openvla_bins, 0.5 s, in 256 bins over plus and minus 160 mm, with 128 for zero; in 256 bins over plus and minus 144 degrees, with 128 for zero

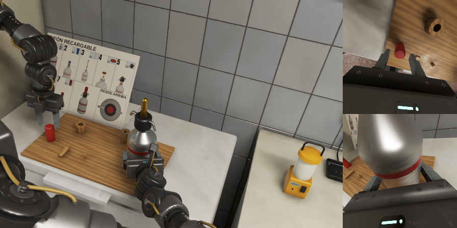R -102 136 1105, -20 -32 93, 98 -2 21, 96. L -436 32 1167, -10 80 59, 97 22 -13, 52. Base. Camera 842, 10 -81 -58

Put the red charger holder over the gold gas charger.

128 128 128 128 128 128 199 126 145 140 128 128 128 121 128 128 128
